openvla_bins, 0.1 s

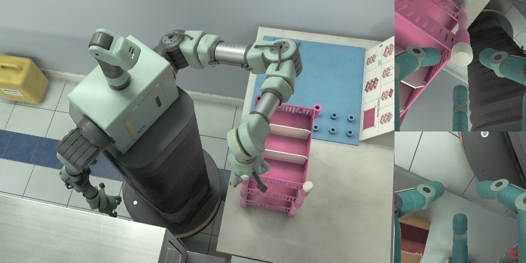R -406 369 2007, 11 32 94, 97 18 -17, 40, tips 0 -28 147, 24 14 147, -24 14 147. L 139 112 1188, 10 38 92, -57 78 -26, 48, tips 0 32 146, 28 -16 146, -28 -16 146. Base. Camera 2428, -8 -39 -92

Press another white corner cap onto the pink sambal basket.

128 128 128 128 128 128 72 128 128 128 128 128 128 128 128 128 132 110 131 128 125 122 113 128 128 128 128 128 128 128 128 128 128 128 128
